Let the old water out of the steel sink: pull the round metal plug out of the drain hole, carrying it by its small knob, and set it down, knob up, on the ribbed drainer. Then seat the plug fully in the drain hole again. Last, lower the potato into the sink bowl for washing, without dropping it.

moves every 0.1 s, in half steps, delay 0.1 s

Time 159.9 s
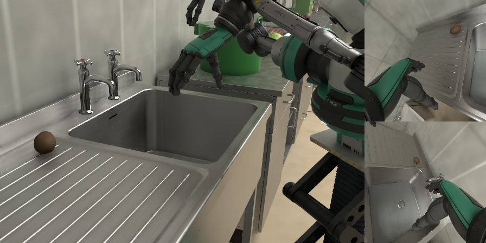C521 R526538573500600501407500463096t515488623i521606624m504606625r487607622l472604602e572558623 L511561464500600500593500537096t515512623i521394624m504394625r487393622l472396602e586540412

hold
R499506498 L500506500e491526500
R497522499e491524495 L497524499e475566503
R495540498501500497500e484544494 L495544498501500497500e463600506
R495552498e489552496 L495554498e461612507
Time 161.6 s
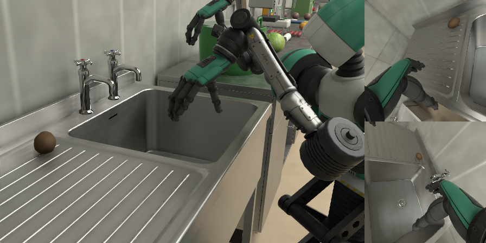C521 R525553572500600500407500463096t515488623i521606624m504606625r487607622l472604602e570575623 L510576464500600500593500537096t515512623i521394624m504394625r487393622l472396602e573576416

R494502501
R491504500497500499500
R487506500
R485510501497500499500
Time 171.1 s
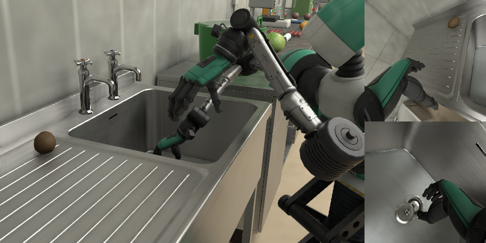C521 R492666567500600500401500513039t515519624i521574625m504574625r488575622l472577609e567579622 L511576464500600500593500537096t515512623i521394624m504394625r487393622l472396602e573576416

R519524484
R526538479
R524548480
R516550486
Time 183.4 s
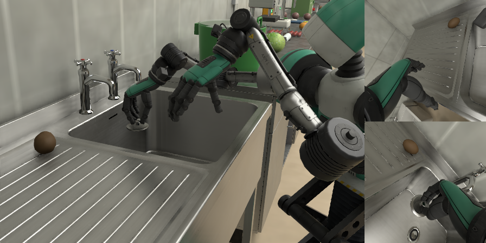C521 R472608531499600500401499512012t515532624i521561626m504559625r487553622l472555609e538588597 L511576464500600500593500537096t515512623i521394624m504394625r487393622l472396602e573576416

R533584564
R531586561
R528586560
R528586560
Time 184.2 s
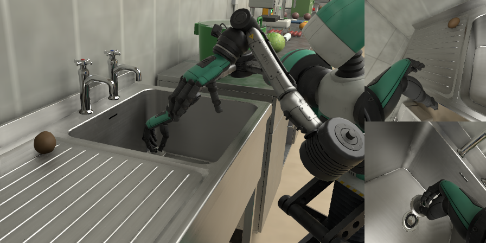C521 R484644557500600500401500513012t515532624i521561626m504559625r487553622l472555609e563581619 L511576464500600500593500537096t515512623i521394624m504394625r487393622l472396602e573576416

R524590546
R520592537
R514586524
R509578514
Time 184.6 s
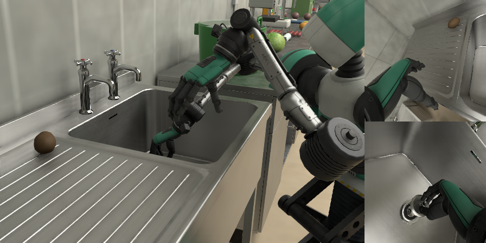C521 R489663567500600500401500513012t515532624i521561626m504559625r487553622l472555609e566579621 L511576464500600500593500537096t515512623i521394624m504394625r487393622l472396602e573576416

R503566507
R501556502
R500542500500502500500
R502530499
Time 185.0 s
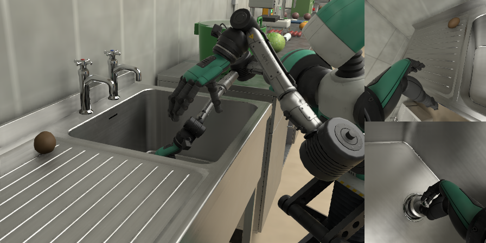C521 R490677569500600500401500513012t515532624i521561626m504559625r487553622l472555609e563585620 L511576464500600500593500537096t515512623i521394624m504394625r487393622l472396602e573576416

R502518499500500500500
R502508499
hold
hold
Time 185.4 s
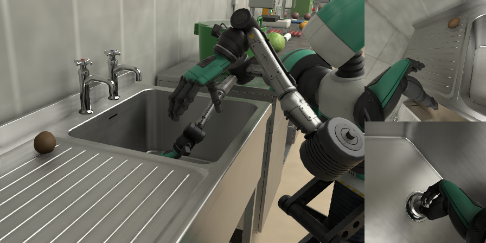C521 R490682569500600500401500513012t515532624i521560626m504559625r487553622l472555609e562587619 L511576464500600500593500537096t515512623i521394624m504394625r487393622l472396602e573576416

R500502500t501509498i499494498m500498499
R500500500t500503500i500498500m500499500
R500498500t500499500i500501500m500501500l500501500
R500496500t500499500i500501500r500502500l500502500
R500494500t500498500i500502500m500502500r500503500l500503500
R500492500i500502500m500503500r500504500l500503500
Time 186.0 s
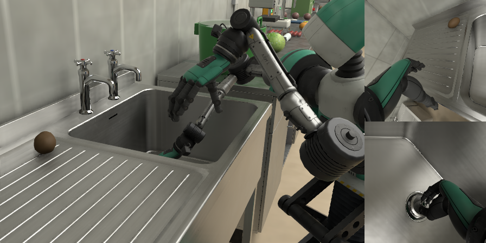C521 R490681569500600500401500513016t514530625i521562626m504560625r487554622l472557609e562587619 L511576464500600500593500537096t515512623i521394624m504394625r487393622l472396602e573576416

R502482499t500495500i500506500m500506500r500507500l500507500
R502470499t500490499i500511499m500511500r500517500l500515500
R500454500t501486499i500514499m500515500r500520500l500519500
R496440497t501484500i500516500m500516501r500522500l499519500
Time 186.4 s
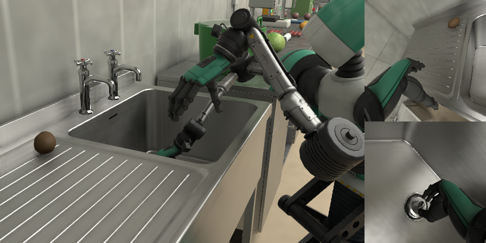C521 R490677569500600500401500513032t514523624i521570625m503569625r487568622l472569610e563585620 L511576464500600500593500537096t515512623i521394624m504394625r487393622l472396602e573576416

R491424491t500483500i500517500m500518500r500515500l500517500
R489410481498498501500t500483500i500517500m501517500r500516500l501515498
R485404472497496504500t500489500r500512499
R478404464496496506500l501506498
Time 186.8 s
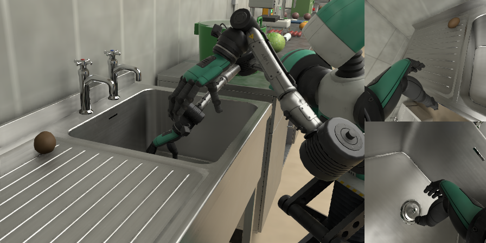C521 R488660566499600499401499513075t515502624i521592625m504591625r487590622l472592608e566579621 L511576464500600500593500537096t515512623i521394624m504394625r487393622l472396602e573576416

R472408456494494507500m500502500
R468410451493494508500
R466412447493492508500
R468412447493492508500
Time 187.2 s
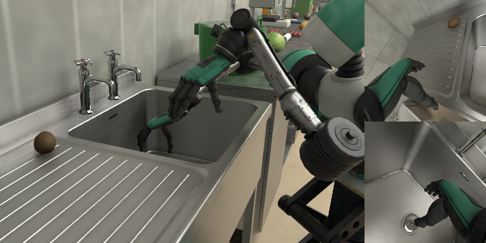C521 R482641556494600495401494508081t515499624i521595625m504595625r487595621l473595607e565578621 L511576464500600500593500537096t515512623i521394624m504394625r487393622l472396602e573576416

R469412448492492511500
R469412448492492511500
R469412448492492511500e466512480
R466412447492492511500
